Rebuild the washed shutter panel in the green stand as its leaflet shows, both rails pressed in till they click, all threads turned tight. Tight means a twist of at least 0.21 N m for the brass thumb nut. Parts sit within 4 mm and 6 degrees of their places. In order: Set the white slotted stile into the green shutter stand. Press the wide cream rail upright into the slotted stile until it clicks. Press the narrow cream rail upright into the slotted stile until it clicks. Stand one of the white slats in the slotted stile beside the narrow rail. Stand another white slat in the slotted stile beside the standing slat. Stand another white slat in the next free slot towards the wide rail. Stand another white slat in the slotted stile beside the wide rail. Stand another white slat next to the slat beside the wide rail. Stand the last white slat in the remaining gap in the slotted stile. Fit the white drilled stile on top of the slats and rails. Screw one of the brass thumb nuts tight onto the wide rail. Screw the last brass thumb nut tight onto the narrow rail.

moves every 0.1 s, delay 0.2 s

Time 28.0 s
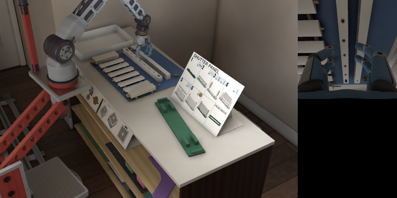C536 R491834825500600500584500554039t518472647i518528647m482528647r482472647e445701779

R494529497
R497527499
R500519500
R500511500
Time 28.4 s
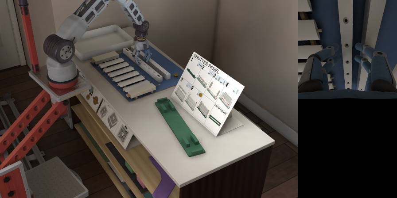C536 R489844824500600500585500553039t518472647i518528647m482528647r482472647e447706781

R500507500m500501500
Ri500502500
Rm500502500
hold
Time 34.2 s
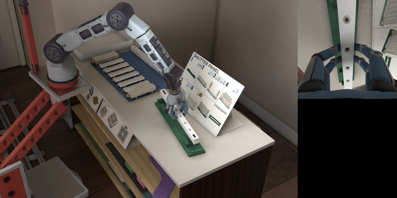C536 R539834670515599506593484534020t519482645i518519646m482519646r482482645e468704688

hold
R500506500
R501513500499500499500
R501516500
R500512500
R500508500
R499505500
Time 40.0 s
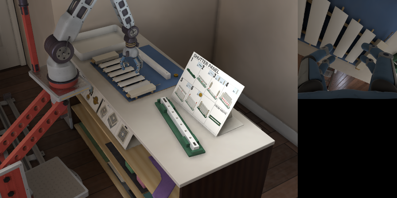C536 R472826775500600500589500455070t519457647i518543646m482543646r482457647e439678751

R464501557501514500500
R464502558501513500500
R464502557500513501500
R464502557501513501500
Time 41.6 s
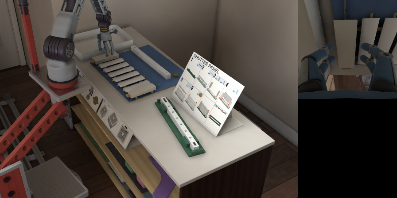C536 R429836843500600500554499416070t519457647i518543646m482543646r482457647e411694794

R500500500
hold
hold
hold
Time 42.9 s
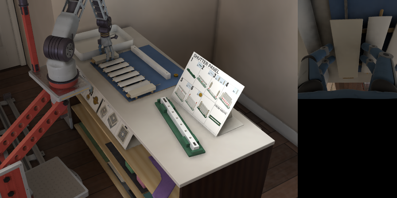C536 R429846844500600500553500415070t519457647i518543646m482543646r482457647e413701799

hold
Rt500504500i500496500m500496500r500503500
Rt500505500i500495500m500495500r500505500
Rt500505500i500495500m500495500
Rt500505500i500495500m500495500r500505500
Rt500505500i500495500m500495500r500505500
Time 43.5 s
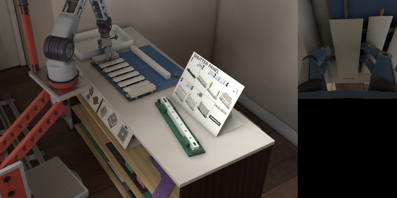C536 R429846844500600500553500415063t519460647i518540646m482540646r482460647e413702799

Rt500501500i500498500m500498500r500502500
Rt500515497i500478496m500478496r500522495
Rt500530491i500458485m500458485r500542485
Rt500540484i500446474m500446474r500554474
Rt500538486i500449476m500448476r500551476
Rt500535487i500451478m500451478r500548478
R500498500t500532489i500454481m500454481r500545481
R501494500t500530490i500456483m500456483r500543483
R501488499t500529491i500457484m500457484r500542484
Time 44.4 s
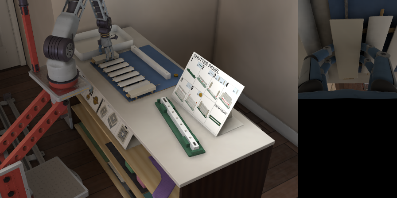C536 R429847844500600500553500415055t519465646i518536646m482536646r482465646e413702799

R503484494501500500500i500458484m500458484r500541484
R507480488502500499500r500541485
R513480479503500498500t500528491
R518483470503500497500
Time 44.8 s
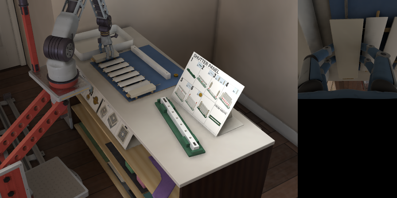C536 R430843843501600500553500415055t519465646i518536646m482536646r482465646e413699797

R522486461504501497500
R525488457504501496500
R526490453505501496500
R527491452505501496500
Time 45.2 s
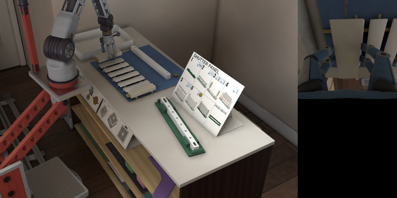C536 R437836832504600505553502415055t519465646i518536646m482536646r482465646e415690788

R527491452506501495500
R527491453506500495500
R527491452506500495500
R528490451506501495500
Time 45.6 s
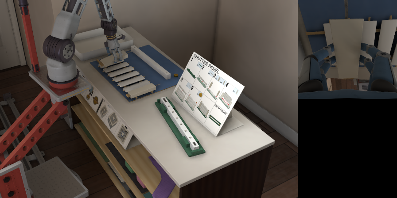C536 R448832813510599513552506415055t519465646i518536646m482536646r482465646e422682776

R529489451505501494500
R530489451504501494500
R531490452504501493500
R531491452504501493500
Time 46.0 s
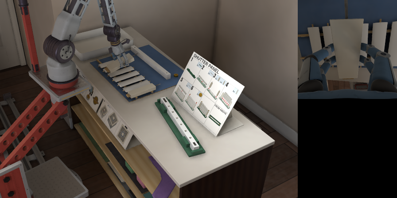C536 R459828794518596521552509415055t519465646i518536646m482536646r482465646e429677762

R532491454503501493500
R534492455503501493500
R536492456503500492500
R535492455503500491500
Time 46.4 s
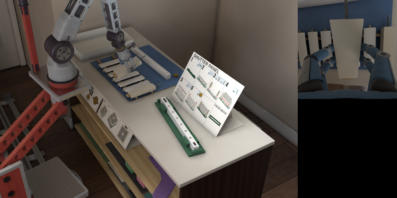C536 R471825775527593526552509415055t519465646i518536646m482536646r482465646e435674747

R534492455504500490500
R532493454505500489500
R531493453505501487500
R529493452506502485500
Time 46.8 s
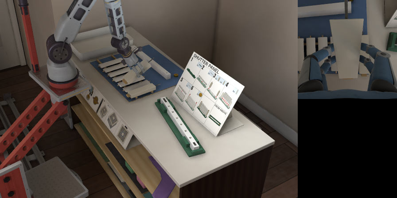C536 R486821757537588531553507415055t519465646i518536646m482536646r482465646e441674732

R526493452507502484500
R523493454508503483500
R520493460508504483500
R518494465508505482500
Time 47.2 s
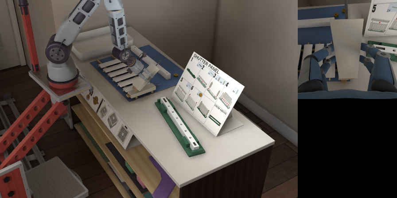C536 R498818738554576537553504415055t519465646i518536646m482536646r482465646e448677715

R516494471508505482500
R513494477507505482500
R510494483507506482500
R508494486507506482500
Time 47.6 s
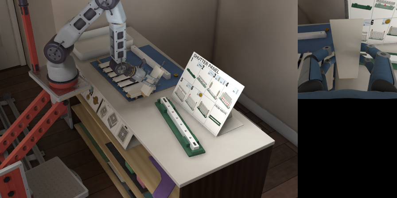C536 R506815723572556541548502412055t519465646i518536646m482536646r482465646e455685699

R507495488507507482500
R506494490507507482500
R509495492507506482500
R515496491507504483500
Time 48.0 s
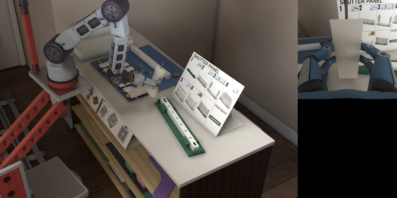C536 R510812716586533538541499409055t519465646i518536646m482536646r482465646e463697690

R520499492506503485500
R520503495505502488500
R517507500504501492500
R514510502503500496500
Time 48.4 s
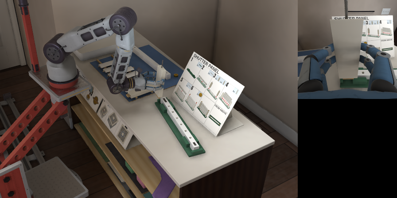C536 R515810713593509534535499406055t519465646i518536646m482536646r482465646e471711686

R510508503501500498500
R506506501
hold
hold
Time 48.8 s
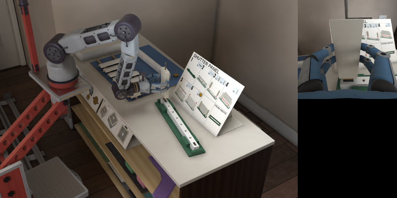C536 R521813713594500534534500406055t519465646i518536646m482536646r482465646e476719688

hold
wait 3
R499503500501500500500
R499506500
R499508499501500500500
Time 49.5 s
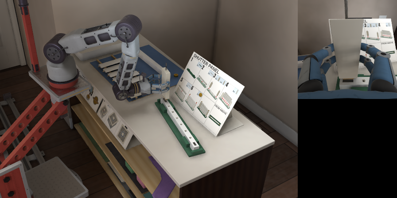C536 R522813713594500534534500406055t519465646i518536646m482536646r482465646e476720688

R499508499
R499508500
R500507500
R500508500
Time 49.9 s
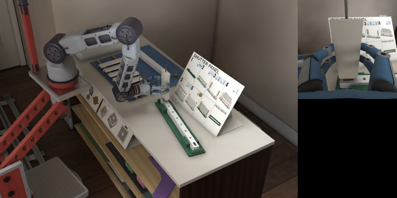C536 R521816713594500534534501406055t519465646i518536646m482536646r482465646e478723687

R500509500
R500510500
R500510500
R500511500
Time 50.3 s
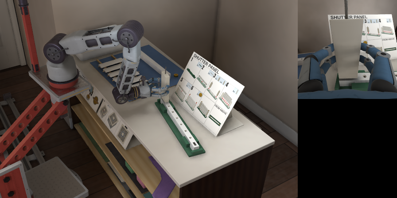C536 R521820713594500534534501406055t519465646i518536646m482536646r482465646e479727687

R500514500
R500516500500500501500
R500517500
R499517500i500459485m500459485r500541485
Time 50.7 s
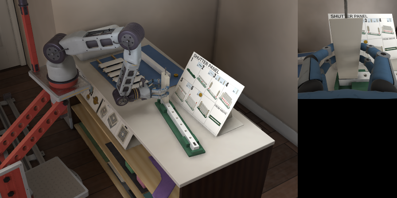C536 R521821713594498534534500406055t519464646i518536646m482536646r482464646e480730686

hold
hold
hold
hold
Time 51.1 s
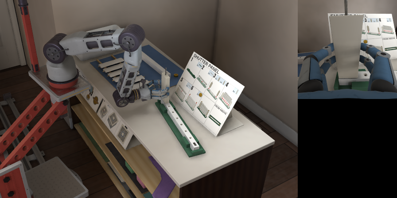C536 R522822713594497534534500406055t520465646i518536646m482536646r482465646e480732686

hold
R498508501
R498503501
R498498501
R498494501
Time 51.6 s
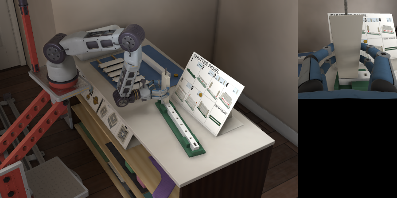C536 R522822713594498534534500406055t520465646i518536646m482536646r482465646e480731686

R499494501
R499495500
R499498500
hold
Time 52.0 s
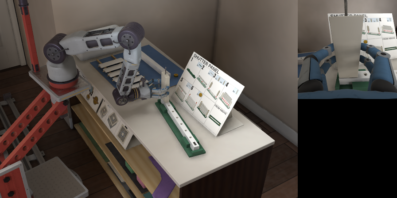C536 R522821713594499534534501406055t519465646i518536646m482536646r482465646e479729686

hold
R499502500t499522494i500468490m500467490r500532490
R500503500t500508499i500488498m500488498r500511498
R500503500t500499500i500500501m500500501r500500501
Rm500501500r500499500
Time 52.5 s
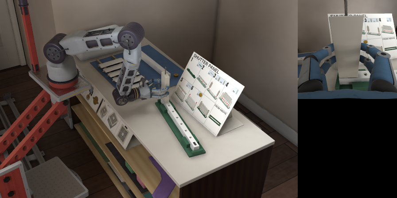C536 R521821713594499534534501406055t519465646i518536646m482536646r482465646e479729686

Ri500501500
R500499500t500500499r500500499
R499498500t500498500i500502500m500502500r500498500
R498497500t500494501i500506500m500506500r500493500
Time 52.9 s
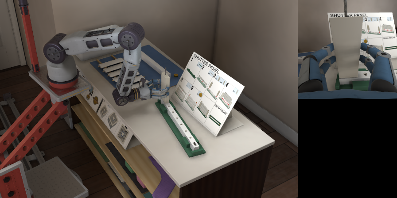C536 R521822713594499534534501406060t519462646i518538647m482539647r482462647e480729686

R494498498t500494501i500505500m500506500
R490500496t500497500m500503500r500496500
R484500494500500501500i500501500r500499500
R479499494499499502500
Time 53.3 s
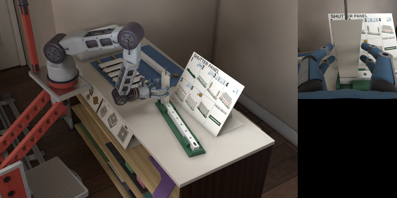C536 R520821712594499534534501406070t519457647i518543647m482544647r482457647e479728686

R476496496498499505500t499500500
R477494500496498510500
R481492506494495515500
R487490510492492520500
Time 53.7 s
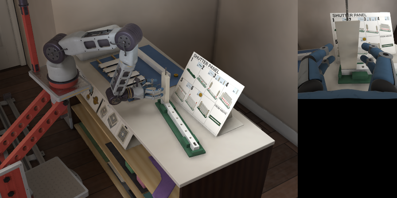C536 R511820710594505535535501406070t519457646i518543647m482544647r482456647e477727680

R492491513489492523500
R495492514487493526500
R495496516484495527500
R493498517482496528500
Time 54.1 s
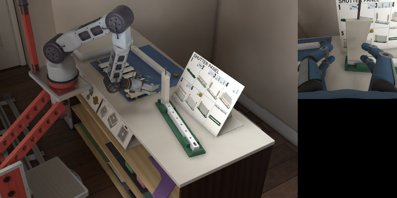C536 R506818715585534540543500410070t518457646i518543647m482544647r482456647e467706683

R489502523480498528500
R485503528479499527500
R483507531479500526500
R484509530481501525500
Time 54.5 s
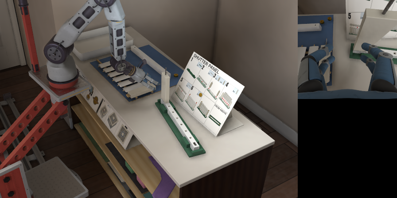C536 R503818722563571531548495412070t518457646i518543647m482544647r482456647e451682703

R487512530483501525500
R488513530486500524500
R491513527489499522500
R492514523493499520500
